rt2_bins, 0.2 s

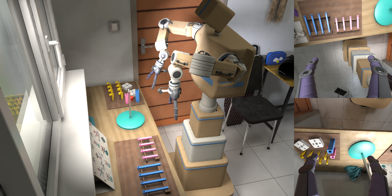R 355 -292 213, 43 5 -90, -11 99 0, 126, tips 0 -74 146, 0 74 147. L 305 240 352, 0 0 -100, 0 -100 0, 126, tips 0 75 146, 0 -74 147. Base. Camera 583 1305 1177, -10 -82 -57, -99 13 -1

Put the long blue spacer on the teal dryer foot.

0 129 127 127 128 129 128 0 128 128 128 128 128 128 129 127 128 128 128 128 0 128 128 128 128 128 128 153 113 128
